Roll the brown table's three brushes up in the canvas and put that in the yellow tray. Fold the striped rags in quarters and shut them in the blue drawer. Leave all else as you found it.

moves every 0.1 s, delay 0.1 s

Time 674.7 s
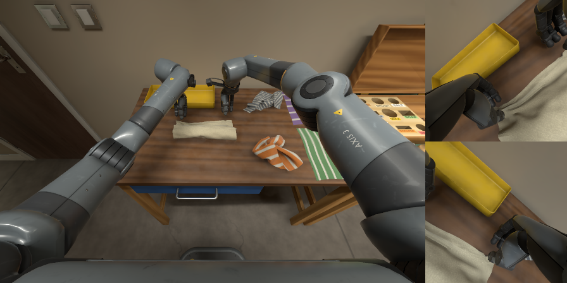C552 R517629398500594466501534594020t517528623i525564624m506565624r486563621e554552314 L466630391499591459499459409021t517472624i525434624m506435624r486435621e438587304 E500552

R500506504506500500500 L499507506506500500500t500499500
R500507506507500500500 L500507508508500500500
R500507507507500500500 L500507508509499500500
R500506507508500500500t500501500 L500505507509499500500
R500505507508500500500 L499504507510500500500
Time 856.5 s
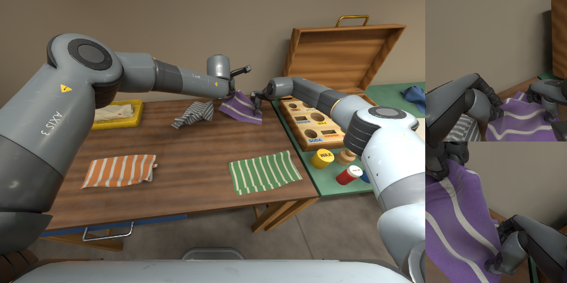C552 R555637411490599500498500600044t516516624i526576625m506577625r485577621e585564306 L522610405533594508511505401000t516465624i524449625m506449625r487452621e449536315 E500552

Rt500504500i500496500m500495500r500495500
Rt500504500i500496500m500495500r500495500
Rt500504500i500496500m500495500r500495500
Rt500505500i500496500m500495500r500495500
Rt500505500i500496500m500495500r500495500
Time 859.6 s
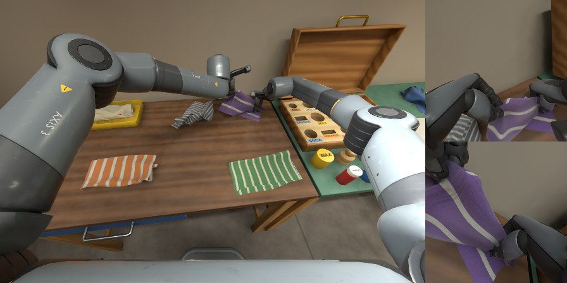C552 R555636411490599500498500600000t514539625i524553625m506552626r487548621e586563306 L522610405533594508511505401000t516465624i524449625m506449625r487452621e449536315 E500552

R506487500501500501500 L496499499500500502500
R506485499 L496498498500500502500
R507483498501500501500 L496497498500500502500
R506483498501500501500 L496498498500500502500
R505483497501500501500 L496498497500500502500
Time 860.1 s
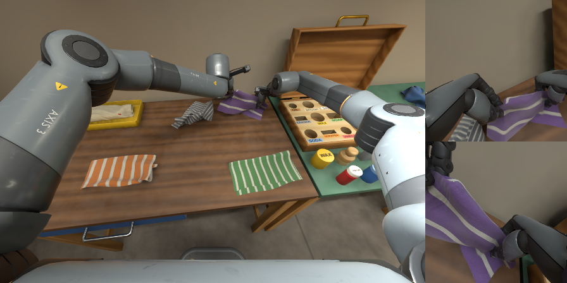C552 R558629410488599501498498600000t514539625i524553625m506553626r487548621e591559304 L520609405530595508510505401000t516465624i524449625m506449625r487452621e448534315 E500552

R504483497502500501500 L496497496500500503500
R504482496502500501500 L497497496501499503500
R503482495502500501500 L498497495501499503500
R503483495502499501500 L498497495500500503500
R502483494502499501500 L498498495500500502500e501492498
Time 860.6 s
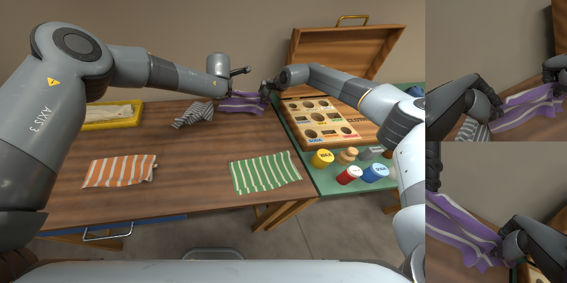C552 R560619408487599505498495600000t514539625i524553625m506553626r487548621e597554301 L518608403525596509511507401000t516465624i524449625m506449625r487452621e447532314 E500552

R501483494 L499499495501500503500
R501483493502500500500 L499498495501500504500
R501483492 L499500494501500504500
R501485492502500500500 L499500494501500504500
R501488493 L500499496501500503500
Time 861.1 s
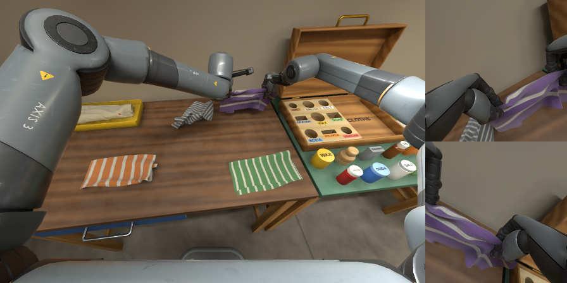C552 R561610405486599508498491600000t514539625i524553625m506553626r487548621e603548296 L517607400519598511510509401000t517465624i524449625m506449625r487452621e448528313 E500552

R501492495501500500500 L501500497501500502500
R500496498
hold
L499500500
R500499500
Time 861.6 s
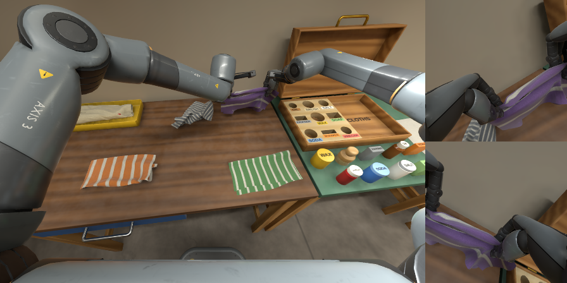C552 R561607403486599510498490599000t514539625i524553625m506553626r487548621e604547295 L517607399517598512510510401000t517465624i524449625m506449625r487452621e448528313 E500552

hold
hold
hold
hold
hold
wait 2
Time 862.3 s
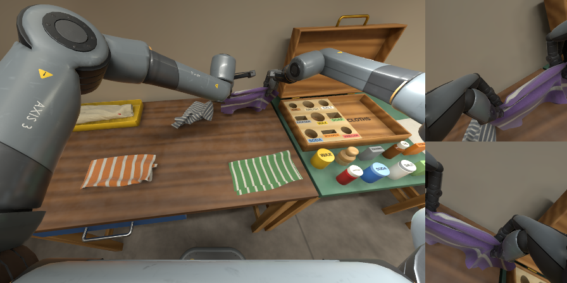C552 R561607403486599510498490599000t514539625i524553625m506553626r487548621e605547295 L517607399517598512510510401000t517465624i524449625m506449625r487452621e448528313 E500552

R501505499 L500505499501500501500
R501511498501500499500 L500512498
R501516497501499498500 L500517497500500502500
R501518494501499498500 L501519495501499502500
R502516491503499499500 L501518492502499502500
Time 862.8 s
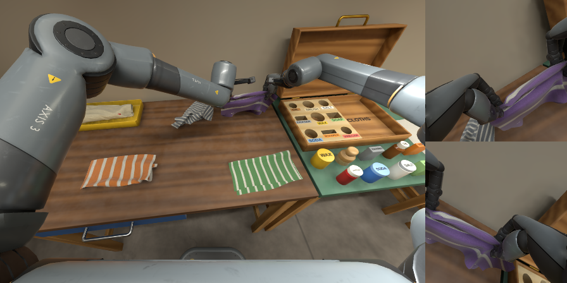C552 R562613401488599511497489599000t514539625i524553625m506553626r487548621e605548295 L517614398514598513511512401000t517465624i524449625m506449625r487452621e449531314 E500552

R502512488504500499500 L501514489503500502500
R502509484504500499500 L502510485504500501500e498500500
R502508481504500500500 L502510481504500500500e497499500
R502508479505500501500 L502509479505500500500e495500500
R502509478505500500500 L502509478505500501500e495501500
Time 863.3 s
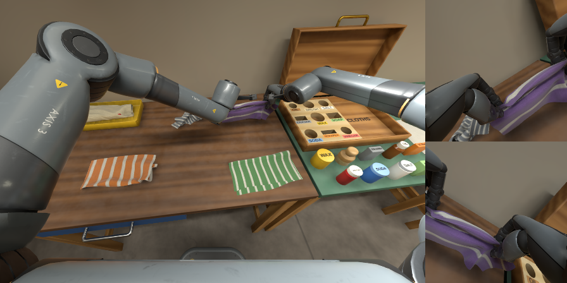C552 R563619393489597519497480598000t514539625i524553625m506553626r487548621e611547288 L518620389512597520511519402000t517465624i524449625m506449625r487452621e448533314 E500552

R502509479505500500500 L502509479506500501500e498504501
R502510481506500501500 L502511480506500501500e500505501
R502512482506499501500 L502512481506500501500
R502513482506500500500 L502512482507500501500
R502512483507500500500 L502513482507500500500
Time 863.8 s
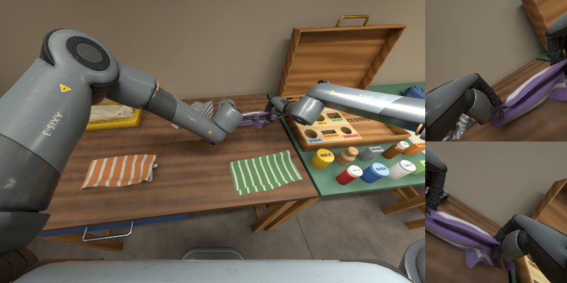C552 R564625383488595530497469595000t514539624i524553625m506553626r487548621e617550280 L519626379510594532510531405000t517465624i524449625m506449625r487452621e448536315 E500552

R502511483507500500500 L502513482507500500500e499517502
R502510484507500500500 L501511484507500501500e497520502
R500510486506500501500e508522482 L501511485506500501500e499520502
R498509487506500501500e508537474 L502509486506500501500e499519502
R501508487506500500500e506550465 L502507487505500501500t504468486e497518500
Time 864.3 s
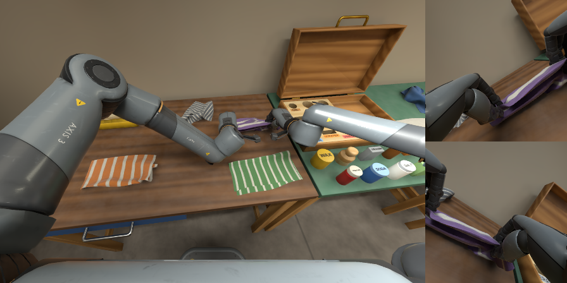C552 R564631375487590541496458591000t514539624i524553625m506553626r487548621e622561269 L520632370509590543510543410000t517465624i524449625m506449625r487452621e447546315 E500552

R503506488505500500500e501555460 L501506488505500500500
R505505488505501500500e495552461 L501506487505500500500
R506504489505501500500e493539467 L501505488504501501500e501510500
R505503491503501500500e494527475 L501503491503500501500e498511499
R502502495e496514487 L500502496
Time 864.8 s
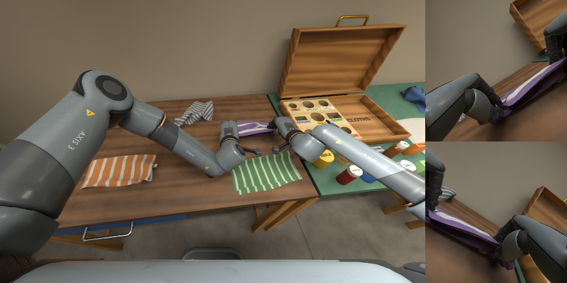C552 R566633369488587548497451587000t514539624i524553625m506553626r487548621e620584252 L521634365509586550509550414000t517465624i524449625m506449625r487452621e447552316 E500552

Re498505496
R499500501501500500500
hold
hold
hold
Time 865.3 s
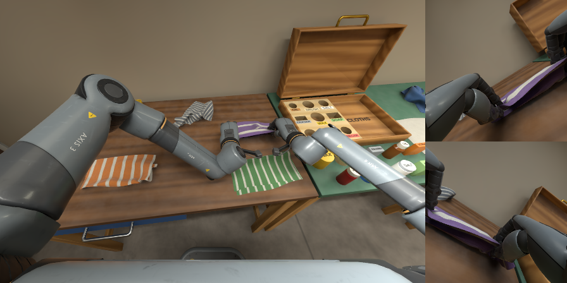C552 R565633369488586549497450587000t514539624i524553625m506553626r487548621e619586250 L521634364508586551509550414000t517465624i524449625m506449625r487452621e447553315 E500552

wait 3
R499500499t507532485i499484492m500488493 Lt504469486i498518492m500509495
R500500498t505520492i499493496m500496496r499506501 L500500499t502480492i499509496m500502497r499494501
R501500498498500500500t504499498i501508499m500511500r499515501e500500499 L500500498498500500500t501499498i501492500m500489500r499485501
R501500497496500500500t503485499i501516500m500512499r498518501e501498501 L500500496496500499500t500511500i502483501m500481501r498482501
R501500495494500499500t503481500i501516500m500516499r499512499e504491504 L500499495494500500500t500514500i502483500m500484500r499488499
R501500493492500499500t500484501m500510499r499507499e506486506 L500500493492500500500i501487499r499493499
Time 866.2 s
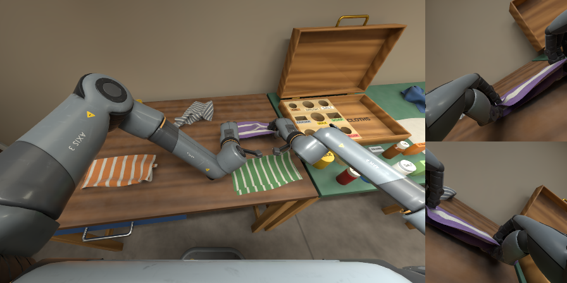C552 R566633367488588546497454589014t517533623i525564624m506563625r486563622e620584251 L521635363509588547510546412016t517469623i525438626m506435625r486437622e446551315 E500552

R502500493492501499500t500494500m500505499r499506499 L500500492492500501500t500505500m500498499r499494499
R502500493492501498500i500501500 L500500492492499501500t500501500i500498500
R503500492491500498500 L500499491491499501500
R504500489490500497500 L499500489490499502500
R505500488491501497500 L500500487490499502500
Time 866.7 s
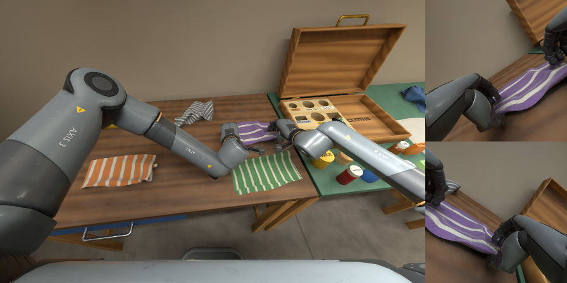C552 R567634362491595531496469595031t517523623i526570624m506570624r485570621e623576253 L521635358507594532510532406031t517477624i526430625m506430624r485430621e443549315 E500552

R504500488492501498500 L499500487491499502500
R503499487491500498500e505482503 L500499487491499502500e501492500
R503497487491500497500e505481504 L500498487491499502500
R503495490492500497500 L501495488491500502500
R502494492492500498500 L500493491492500502500
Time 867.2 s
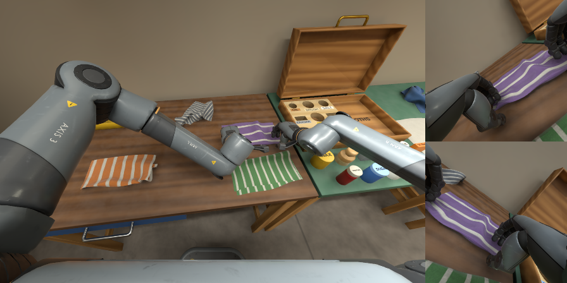C552 R570633354497599514496486599031t517523623i526570624m506570624r485570621e625568255 L520634350502599514510513401031t517477624i526430625m506430624r485429621e443545315 E500552

R502491494494500499500 L499491494494500501500
R502490496495500499500 L499490497496500500500
R501487498496500499500 L500488498496500501500
R501486499497500499500 L500486499496500501500
R501485500496500499500 L499485499496500501500e496488499
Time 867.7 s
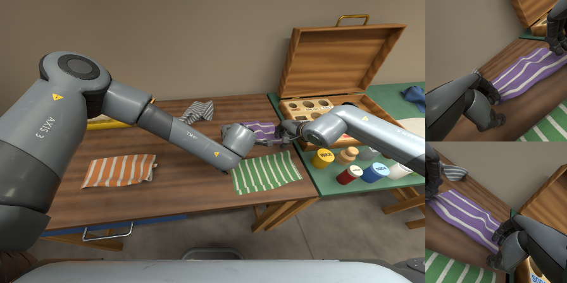C552 R571627352499600505496495600031t517523623i526570624m506570624r485570621e626564256 L520629347501600505510505401031t517477624i526430625m506430624r485429621e441541315 E500552

R501483500496500499500 L499484499496500500500e496487498
R501486500497500500500 L500486500497500500500e498490499
R500490500498500500500 L500490500e499493499
R500494500 L500494500e500495499
hold
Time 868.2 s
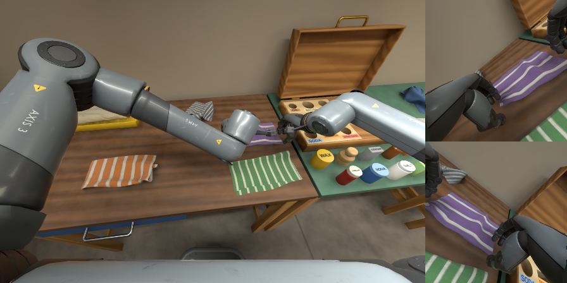C552 R571621352500600500496500600031t517523623i526570624m506570624r485570621e626561258 L520622347500600500510500401031t517477624i526430625m506430624r485429621e440536315 E500552

hold
hold
R497504505499500500500 L502503505498503501500
R495508510497500500500 L505506511497507501500
R494511515495500500500 L506509516496511500500
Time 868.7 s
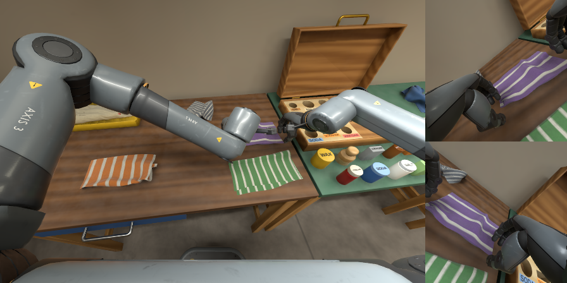C552 R570621354500600499496501600031t517523623i526570624m506570624r485570621e625563261 L521622349500600499507499400031t517477624i526430625m506430624r485429621e440537315 E500552

R493514515494500499500 L507511517494514500500
R493514511495500499500 L506512515494514500500
R494513505496500500500 L505512511496512500500
R496513501 L503512507498509500500
R498512501 L503512505500507499500
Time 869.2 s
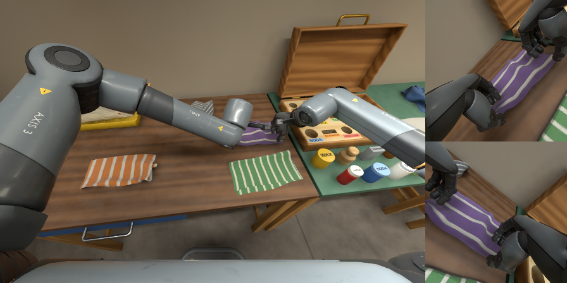C552 R567628358500599489496511599031t517523623i526570624m506570624r485570621e620570268 L524628355498599490484490402031t517477624i526430625m506430624r485429621e440541315 E500552

R498512500 L503512504500505499500
R499511500 L501512502500504500500e502504501
R500509499e499504498 L500510500
R500508497 L500510499500501500500
R500506495 L501507496
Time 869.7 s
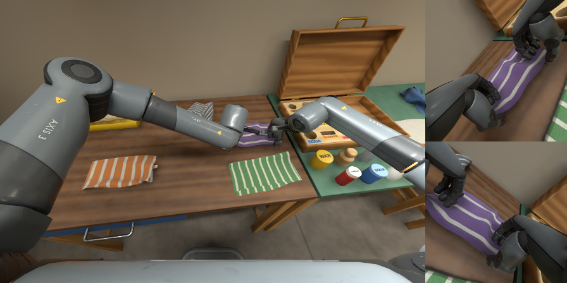C552 R567635358500599489496511599031t517523623i526570624m506570624r485571621e619574268 L525636357497599490476489403031t517477624i526430625m506430624r485429621e441546315 E500552

R501499496 L501501496
R501500493 L500501494e501496500
R501500492 L500500493e500496500
R501500492 L501499491
R501500491 L501500491
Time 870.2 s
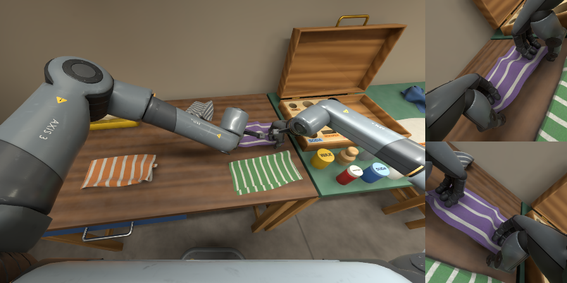C552 R567636355500599490496510599031t517523623i526570624m506570624r485571621e621572265 L525637354497599490476489404031t517477624i526430625m506430624r485429621e441545315 E500552

R500499491 L501500492
R500499492 L501499492
R501497493 L501498492500499500500
R502494494 L500495493500498500500
R502491496 L499491495501497500500
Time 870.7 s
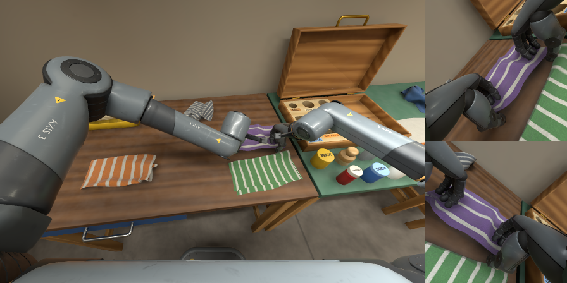C552 R568635351500599490496510599031t517523623i526570624m506570624r485571621e623569262 L526636349498599490477489403031t517477624i526430625m506430624r485429621e441544315 E500552

R502488498501500500500 L499488496501496500500
R503485500503500500500 L497485497502494499500
R504483501504500500500 L495483498504493499500e497489499
R505480502505500500500 L493480499505492500500
R507479503505500500500 L492479500505491500500
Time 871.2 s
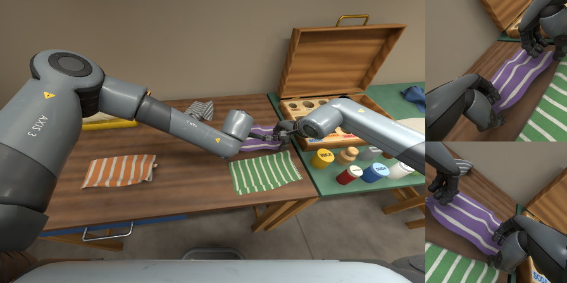C552 R569627351500600494496506600031t517523623i526570624m506570624r485571621e625564259 L524628348499600494487494401031t517477624i526430625m506430624r485429621e439540315 E500552

R506483504504500500500 L493482500504493500500
R503487504503500500500 L495487500503496500500
R501493502 L497493500
L499498500500499500500
hold
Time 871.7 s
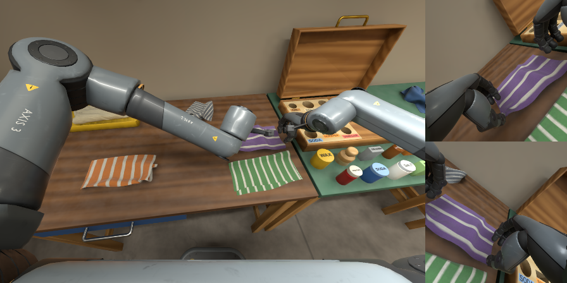C552 R571620352500600500496500600031t517523623i526570624m506570624r485571621e626560258 L521621348500600500496500400031t517477624i526430625m506430624r485429621e437537314 E500552

hold
R495497505t500496500i500503500m500503500r500504500 L492496504t500502500i500498500m500497500r500498500
R489494510500501500500t500493500i501507500m500507500r499507500 L482492509500499500500t500508500i501492500m500492500r499492500
R483491514500502500500 L473488514t500513500i501487500m500487500r499488500e479489494
R478489517500503500500 L468486517500498500500r499489500e476487492
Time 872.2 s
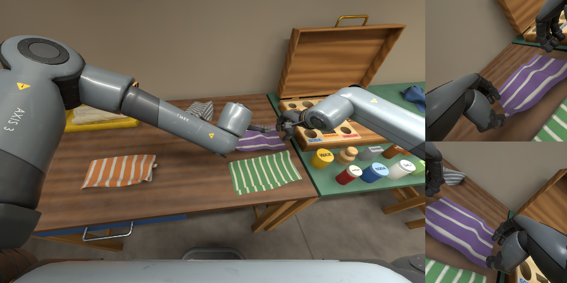C552 R568619355500600500497500600040t517519623i526575624m506575624r485576621e623564263 L516619351500600500498500400040t517481624i526425625m506424624r485424621e431535313 E500552

R476490519 L466486520500498500500t500507500m500494500e473488490
R476491519500502500500 L467489521500498500500e475492490
R477493517500503500500 L470490522500498500500e479494491
R477495517500503500500 L471491523500498500500e483495492
R476498517500502500500 L472494524500498500500e486497493
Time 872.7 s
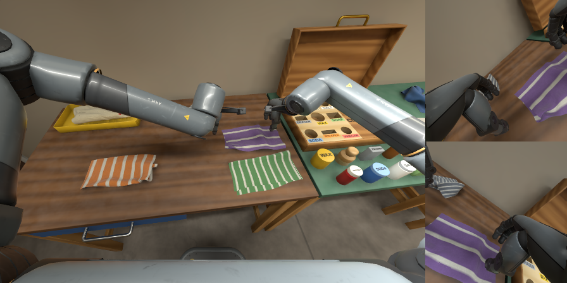C552 R556614365500600500502500600045t517516623i526577624m506577624r485577621e615570277 L499612362500600500501500400058t516490624i527417625m506416624r484416621e418530308 E500552

R475499516501502500500 L473496525500498500500e488499494
R475500516501503500500 L474498527500498500500e491501496
R475500516500503500500 L476500527500498500500e495502498
R475500516500503500500 L477502528500498500500e497503499
R474501516500503500500 L477502530500498500500
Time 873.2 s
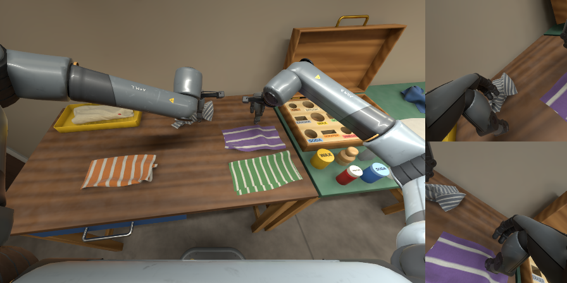C552 R543613375500600500508500600045t517516623i526577624m506577624r485577621e604574290 L485611377500600500505500400058t516490624i527417625m506416624r484416621e414530306 E500552

R474502515500503500500 L478503531501498500500
R473502514501503500500 L480505532501498500500
R473503514501503500500 L480507534500497501500
R474504514500503500500 L482507534e513508508
R480503511500502500500 L487506527501498500500
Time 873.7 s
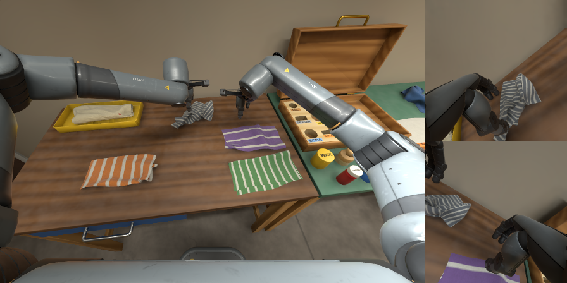C552 R528615383500600500513500599045t517516623i526577624m506577624r485577621e590574300 L473614395500600499509499400058t516490624i527417625m506416624r484416621e418535309 E500552

R486502507 L491505518
R493501502501501500500e492505502 L496502508
Re497504500 L499499502
hold
hold
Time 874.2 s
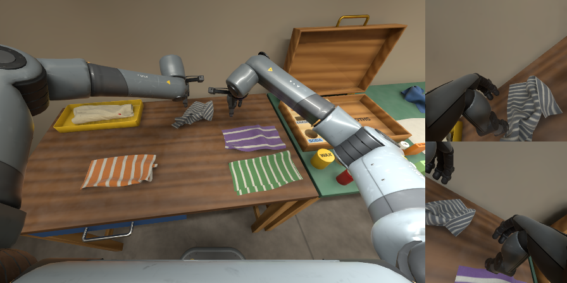C552 R523616386500600500516500599045t517516623i526577624m506577624r485577621e586575302 L470616402500600500510500401058t516490624i527417625m506416624r484416621e419537310 E500552

hold
L500500500
R500500500 L502502502500502500500
L504506507500505500500
L506511513500508500500
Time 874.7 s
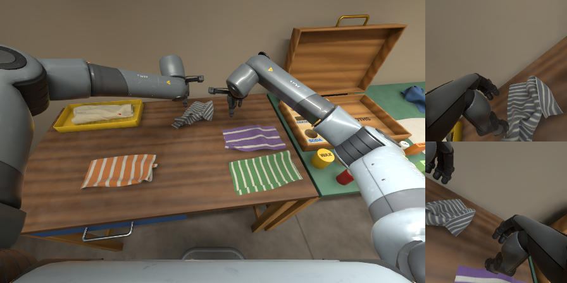C552 R523616386500600500516500599045t517516623i526577624m506577624r485577621e586575302 L471616402500600500508500400058t516490624i527417625m506416624r484416621e420538310 E500552

L507515517500510500500
L508516518500512500500
L508515517500513500500
L507514515501513500500
L506514513501513500500
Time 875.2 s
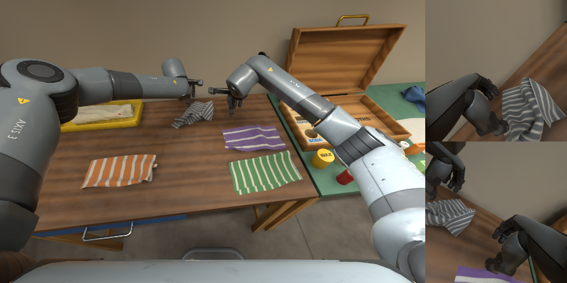C552 R523616386500600500516500599045t517516623i526577624m506577624r485577621e586575302 L475624411500600500487500401058t516490624i527417625m506416624r484416621e429547313 E500552

L505514511500513500500
L504514509500513500500
L503513506500512500500
L501512503500511500500
L500512501500507500500
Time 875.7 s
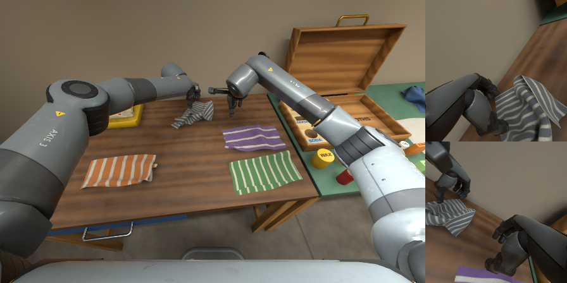C552 R523616386500600500516500599045t517516623i526577624m506577624r485577621e586575302 L477632416500600499464500407058t516490624i527417625m506416624r484416621e438557314 E500552

L500511500501503500500
L500510500
L499510500
L500509499
L500506500
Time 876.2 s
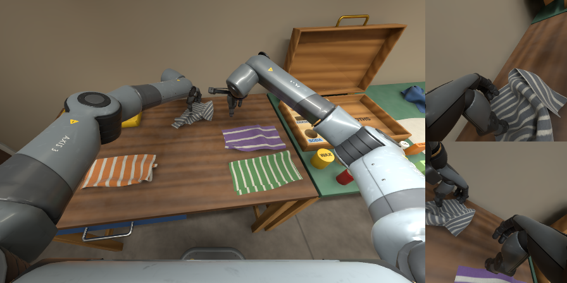C552 R523616386500600500515500599045t517516623i526577624m506577624r485577621e586575302 L477638416501600500459500409058t516490624i527417625m506416624r484416621e440561314 E500552

L500503500
hold
hold
L500503500t500495500i500502500m500502500r500503500
L500503501t500493500i500505500m500505500r500505500
hold
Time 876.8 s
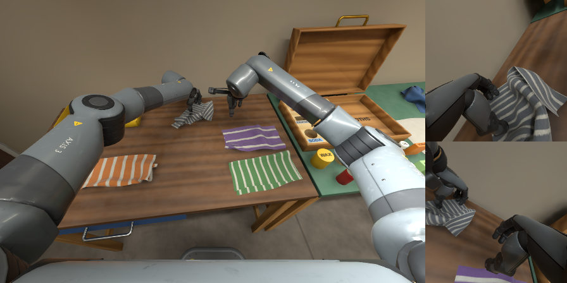C552 R523616386500600500515500599045t517516623i526577624m506577624r485577621e586575302 L477638417500600500460501409056t516490624i527417625m506417624r484417621e442562314 E500552

Li500505500m500505500r500505500
L501504501t501496500i500505500m500505500r500505500
Lt501496500i500505500m500505500r500505500
Lt501495500i499505500m500505500r500505500
L500504500i499506500m500505500r500505500
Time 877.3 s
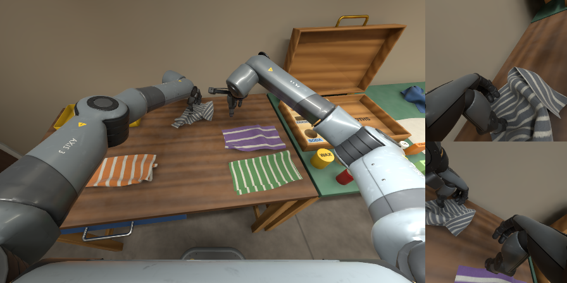C552 R523616386500600500515500599045t517516623i526577624m506577624r485577621e586575302 L477638418500600501460501409045t516486624i526424625m506425624r485425621e443563314 E500552

L500504501t501495500i499506500m500505500r500505500
Lt500495500i499506500m500505500r500505500
Lt500495500i499506500m500505500r500505500
L500504500t500494500i499506500m500505500r500505500
Lt500494500i499507500m500505500r500505500
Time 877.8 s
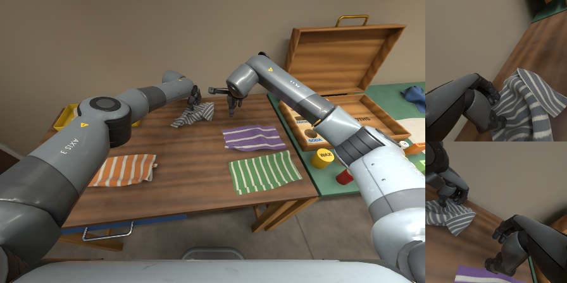C552 R523616386500600500515500599045t517516623i526577624m506577624r485577621e586575302 L477638418500600501460501409032t516481624i525432625m506433624r486433621e444563314 E500552

L500504500t500494500i499507499m500505500r500505500
L500504501t501494499i499507499m500505500r500505500
Lt501493500i499506500m500505500r500505500
L501504501i500505500m500505500r500505500
Lt500494500i500505500m500505500r500505500
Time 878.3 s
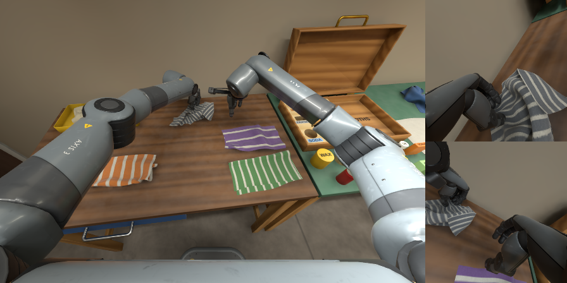C552 R523616386500600500515500599045t517516623i526577624m506577624r485577621e586575302 L478638419500600501460501409017t517474624i525441625m506441625r486441621e447564314 E500552

Lt500493500i499506500m500505500r500505500
Lt500492500i499506500m500505500r500505500
Lt500492499i499507499m500505500r500505500
Lt500492499i499507498m500505500r501506500
Lt501491499m500505500
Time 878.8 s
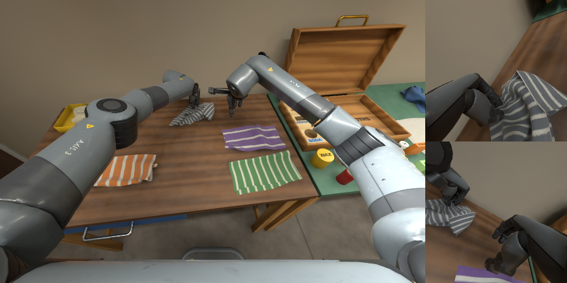C552 R523616386500600500515500599045t517516623i526577624m506577624r485577621e586575302 L478638419500600501460501409002t516468624i524449625m506449625r487449621e447564314 E500552

Li500503499
L500505500t501490497i500505498m500503498
Lt502479493i499512496m500506497
L500505500499500500500t504469487i499518492m500509495
Lt504467486i498519492m500510495
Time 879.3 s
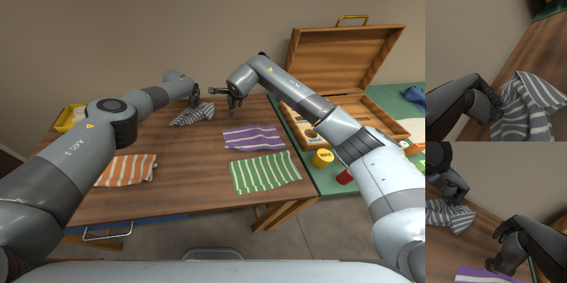C552 R523616386500600500515500599045t517516623i526577624m506577624r485577621e586575302 L478638419500600500460500409000t516467624i524450625m506451625r487452621e449564314 E500552

hold
hold
hold
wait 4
L500502499
L500499499
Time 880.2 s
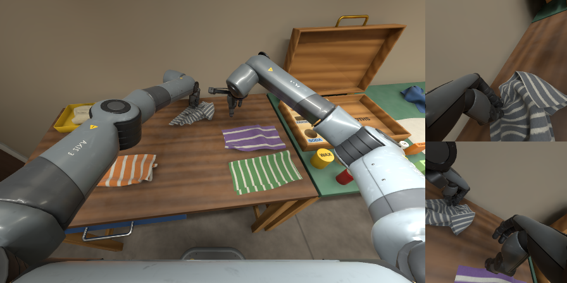C552 R523616386500600500515500599045t517516623i526577624m506577624r485577621e586575302 L478638419500600500460500409000t516467624i524451625m506451625r487452621e448564314 E500552

L499494500
L499490499t504466486
L498487498501499500500e483483503
L497485497501498500500m500511494
L495486494500497500500i499518491
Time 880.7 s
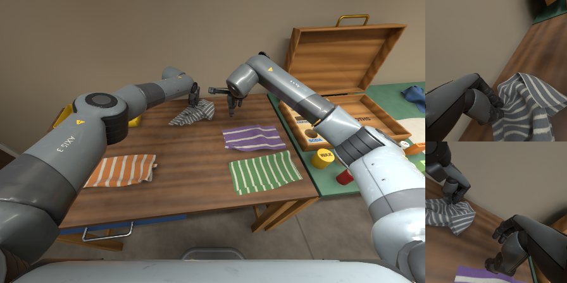C552 R523616386500600500515500599045t517516623i526577624m506577624r485577621e586575302 L477634418500600500460500408000t516467625i524451625m506450626r487452621e440557315 E500552

L493486492499496500500
L491485491500495500500
L490485490500496500500
L491488490500497500500
L494491493500498500500
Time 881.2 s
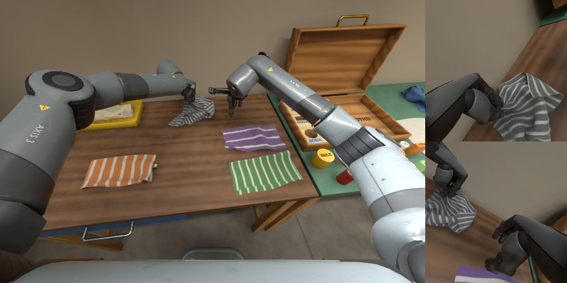C552 R523616386500600500515500599045t517516623i526577624m506577624r485577621e586575302 L473626413500600500467500405000t516466624i524450625m506450626r487452621e428547313 E500552

L497496496
hold
hold
hold
hold
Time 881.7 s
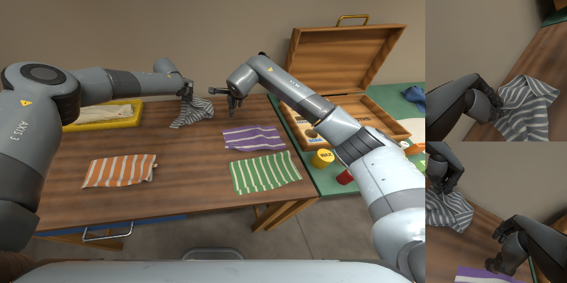C552 R523616386500600500516500599045t517516623i526577624m506577624r485577621e586575302 L472625412500600500469500405000t516466624i524450625m506450626r487452621e426545313 E500552

hold
L500500500500499500500
hold
L500498499
L498492497500499500500
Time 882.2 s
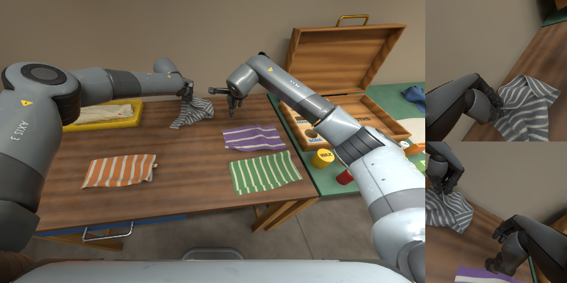C552 R523616386500600500515500599045t517516623i526577624m506577624r485577621e586575302 L472624412500600500469500405000t516466624i524450625m506450626r487452621e426545313 E500552

L495485495500497500500
L494479493500495500500
L493474491500493500500
L494471490500493500500e487477492
L494472489500494500500e488477491
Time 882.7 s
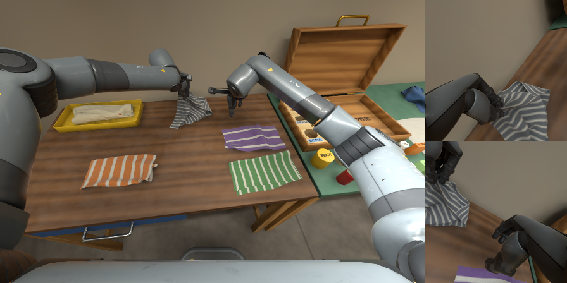C552 R523616386500600500515500599045t517516623i526577624m506577624r485577621e586575302 L469613408500600500479500402000t516466624i524450625m506450626r487452621e420536310 E500552

L495473488500494500500e488479490
L496472488501494499500
L497472488503494499500
L497473487504494500500
L498472486504494500500
